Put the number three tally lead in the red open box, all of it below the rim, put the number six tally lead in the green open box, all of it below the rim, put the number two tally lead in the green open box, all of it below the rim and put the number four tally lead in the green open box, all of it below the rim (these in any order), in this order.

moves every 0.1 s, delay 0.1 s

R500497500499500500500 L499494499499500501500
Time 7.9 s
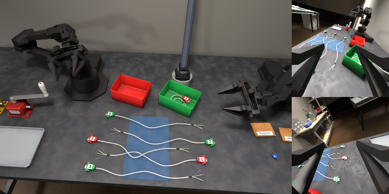C549 R430628384510530405405532500066 L570647373401509491490492599066

R501497500500500499500
R502497500502501497500
R506496500505502492500
R512495501509504486500
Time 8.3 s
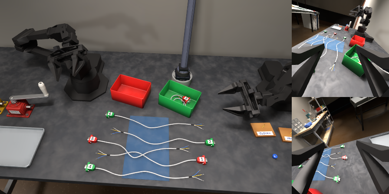C549 R430628384510530405406534501066 L570647373401510491490492599066

R519494502513506480500
R525494504518509474500
R532494505522513469500
R539495507527519465500
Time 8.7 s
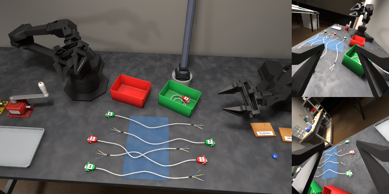C549 R436628385513544411420558517066 L570647373401510491490492599066

R547497508531525461500
R555500511534531459500
R564504514538537459500
R571508516540543460500
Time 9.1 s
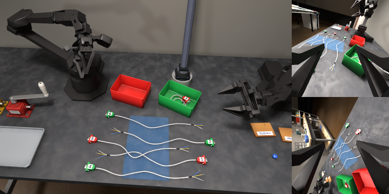C549 R449627388513564424458573554066 L570647373401510491490492599066

R578512517540549462500
R581517518541556466500
R584522518541562470500
R585526519540566476500 L500493499499500502500
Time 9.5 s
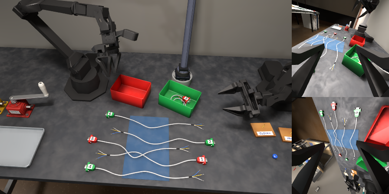C549 R472632393511587452527544585066 L570647373401510491490492599066

R584530518538568482500
R582534518536568488500
R578537517534566493500
R572538516531563498500
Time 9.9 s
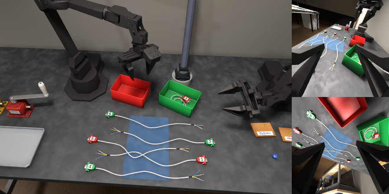C549 R498642399506599486588502548066 L570647373401510491490492599066

R565537515528558502500
R558535513525553504500
R551531511522546506500
R542526509519539506500
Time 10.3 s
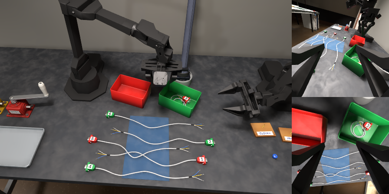C549 R517654404504599513599498484066 L570647373401510491490492599066

R533521506515530505500
R524514504510521504500
R516507501506513502500
R510501500
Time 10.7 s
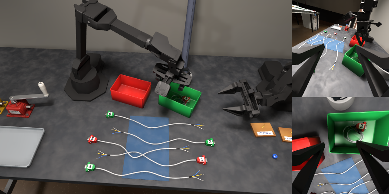C549 R527662406504596527588510454066 L570647373401510491490492599066

hold
hold
hold
R503495498500501499460
R503495498500501499460
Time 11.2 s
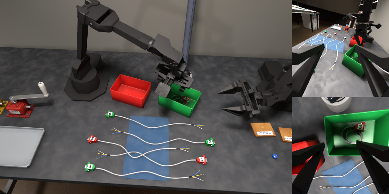C549 R528663407504596529587511451066 L570647373401510491490492599066

R503495498500501499460
R503496498500501499464
hold
hold
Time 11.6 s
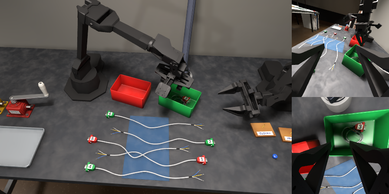C549 R528663407503596529586512451034 L570647373401510491490492599066

hold
hold
R502502500
R501515503498500500500
R501532507497500501500
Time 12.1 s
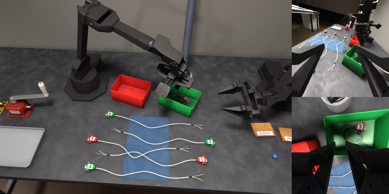C549 R528663407504596529586512451020 L570647373401510491490492599066

R500549512496499502500
R500555514496499503500
R500553514
R500545512
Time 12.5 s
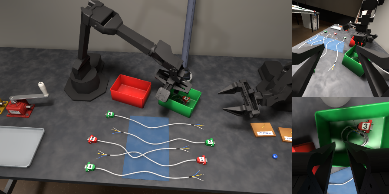C549 R528675409502597526586512451020 L570647373401510491490492599066

R500535510
R500524507
R501513505
R499511505500499500481
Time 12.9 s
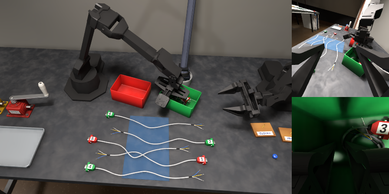C549 R528687412501597524586511450019 L570647373401510491490492599066

hold
hold
hold
hold
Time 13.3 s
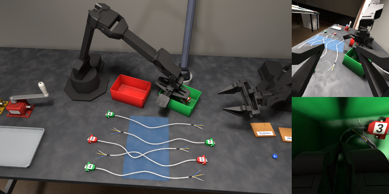C549 R530687411504597523586508450002 L570647373401510491490492599066

hold
R493510506501499504500
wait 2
R497491500
R500471494
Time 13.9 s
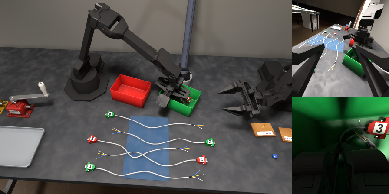C549 R530687411504597523586508450002 L570647373401510491490492599066

R503448489501500502500
R506428486501503498500
R507415489502507493500
R507406494503511488500
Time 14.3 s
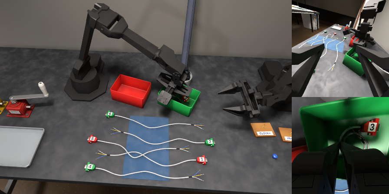C549 R529677410497596527585516450002 L570647373401510491490492599066

R507405499504514485500
R507409502505515485500
R506420503504513486500
R504433503503510488500
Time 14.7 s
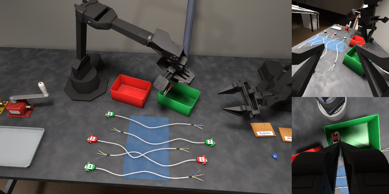C549 R530655409510594532578512439002 L570647373401510491490492599066

R502450502501506490500
hold
hold
hold
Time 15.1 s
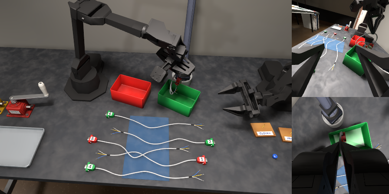C549 R531645410517593533575510434002 L570647373401510491490492599066

hold
hold
hold
hold
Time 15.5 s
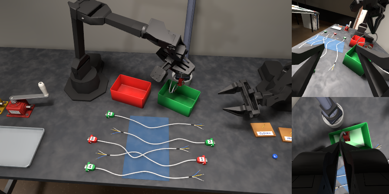C549 R531645410517593533575510434002 L570647373401510491490492599066

hold
hold
hold
hold
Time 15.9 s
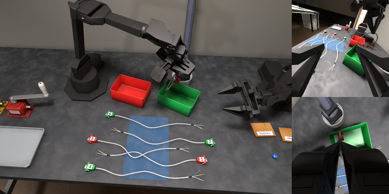C549 R531645410517593533575510434002 L570647373401510491490492599066

hold
hold
hold
hold
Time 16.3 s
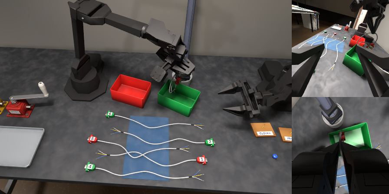C549 R531645410517593533575510434002 L570647373401510491490492599066

hold
hold
hold
hold
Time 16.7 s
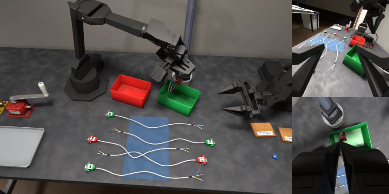C549 R531645410517593533575510434002 L570647373401510491490492599066

hold
hold
hold
hold
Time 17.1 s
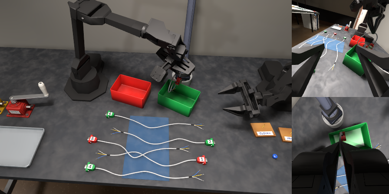C549 R531645410517593533575510434002 L570647373401510491490492599066

hold
hold
hold
R496470503499499495500
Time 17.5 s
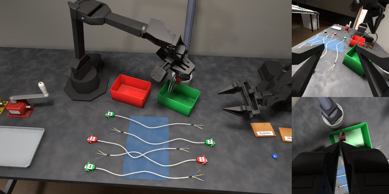C549 R531645410517593533575510434002 L570647373401510491490492599066

R488461505499497495500
R472456507499494495500
R455458507498492495500
R440469504498491495500
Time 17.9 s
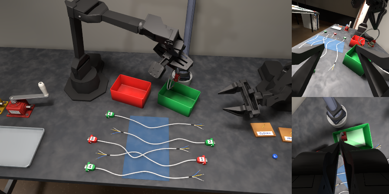C549 R527640411516593534577510437002 L570647373401510491490492599066

R432480502499491496500
R429491502499491497500
R432499504499492497500
R444505507499493497500
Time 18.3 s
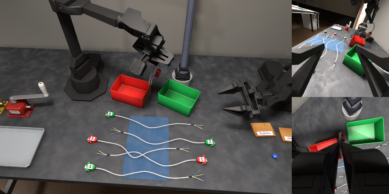C549 R507637412513592536584509446002 L570647373401510491490492599066

R458507508499495498500
R474505507498497498500
hold
R494496502498499497500
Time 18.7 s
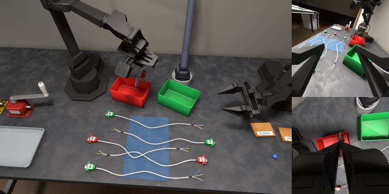C549 R495641414510592537587510451002 L570647373401509491490492599066

hold
hold
hold
hold
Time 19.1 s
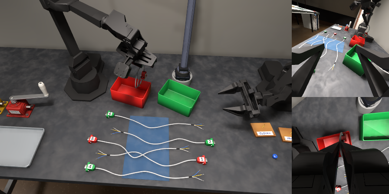C549 R494641415510592537587510452002 L570647373401509491490492599066

hold
R499505501
R500519501
R501539501
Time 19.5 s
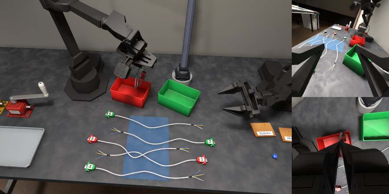C549 R494643415510592537587510452002 L570647373401509491490492599066

R501553501498500498500
R497561503498500500500
R491561505
R481550509498500502500
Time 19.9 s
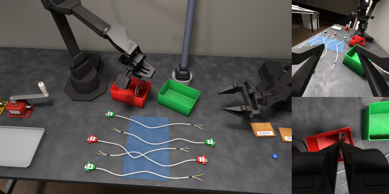C549 R493658415512593535587507452002 L570647373401509491490492599066

R471539512497500503500
R465532514496500504500
R462528513494499503500
R466528511492498502500
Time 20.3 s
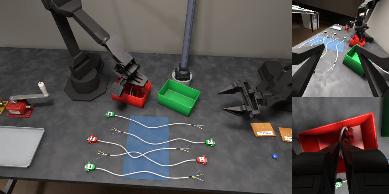C549 R483674419506594532587511452002 L570647373401509491490492599066

R471530508492498503500
R479529505493497504500
R486525503495497505500
R492518502
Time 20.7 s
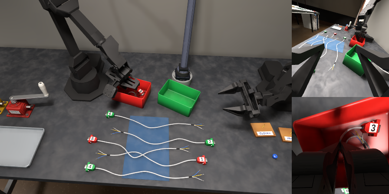C549 R476682421502597526587511453002 L570647373401509491490492599066

hold
R498506501
R499503500500499501500
hold
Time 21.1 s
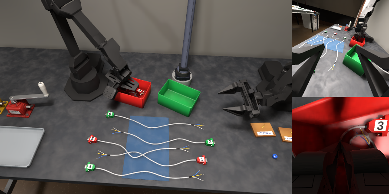C549 R474685421499597525588513454002 L570647373401509491490492599066

R502498499500500499500
hold
hold
hold
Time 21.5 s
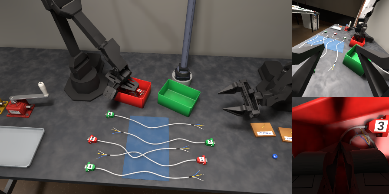C549 R474686421498597525588513454002 L570647373401509491490492599066

hold
R502498499
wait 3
R502498499499500499516
hold
hold
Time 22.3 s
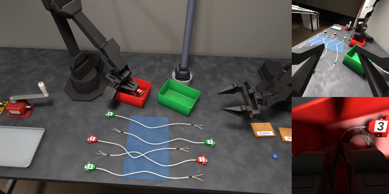C549 R474686421498597525588513454004 L570647373401509491490492599066

hold
R502495498500501499500
R503487496501504498500
R505477492501508496500
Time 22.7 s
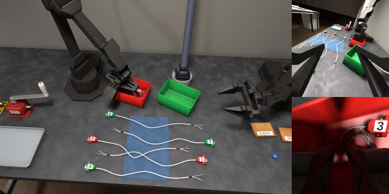C549 R474686421498597525588514454018 L570647373401509491490492599066

R510465488501513493500
R512456485500517490532
R511451486501519488500
R510450487501520488540
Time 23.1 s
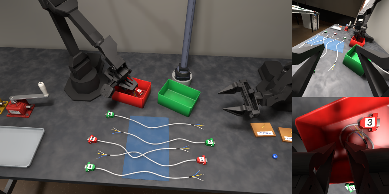C549 R475679419503596527582513445023 L570647373401509491490492599066

R510450488501521487532
R510450488501521488500
R509451489500520488500
R507454490500518489500
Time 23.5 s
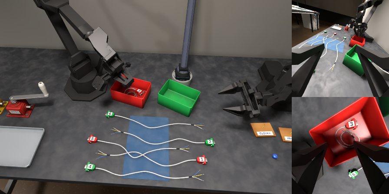C549 R477666416519594527569507428059 L570647373401509491490492599066

R506460492500515490500
R505469494499511492500
R504478496499507494500
hold
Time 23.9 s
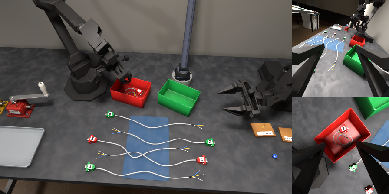C549 R478655414531592525556503417064 L570647373401509491490492599066

hold
hold
R515497491498503496500 L504481491499497502500
R527503484499506495500 L511468480499494502500
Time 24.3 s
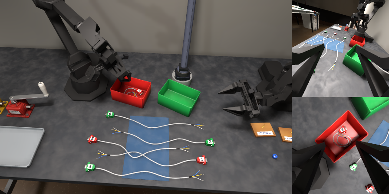C549 R478654414533591524554503416064 L570647373401509491490492599066

R544509473500510494500 L522456466498489502500
R555514465501512494500 L532452455496485502500
R563515460501514494500 L542460449496481502500
R566516458501515493500 L550470446495479502500
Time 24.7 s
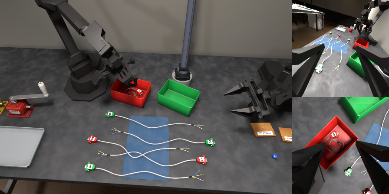C549 R488656407539590521547500412064 L575640365402511483482490598066

R568515457501515493500 L555478446496478502500
R568515457501515493500 L558483446496478502500
R568515456501515493500 L559488446497478501500
R567516457501516493489 L557491447497479501500
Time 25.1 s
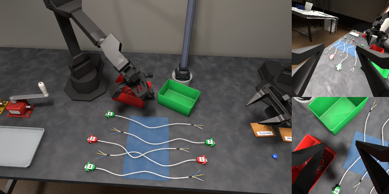C549 R507662394547587515532499405064 L590636348408510462461491591066

R565521458501516493500 L548492454497482502500
R560527462502516493480 L537494462497485502500
R543533473501513494500 L523497474
R524535485501509495500
